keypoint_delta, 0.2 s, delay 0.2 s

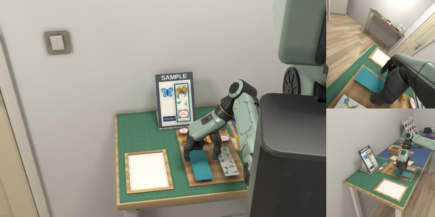R 109 834 967, -2 100 0, -99 -2 -12, 49, tips 20 10 149, 20 102 150, 8 53 89, -13 49 80. Camera 891, -1 55 84, 100 2 0

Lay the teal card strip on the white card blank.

R496505501503499500503501500t500500500i500500500m500499500r500499499
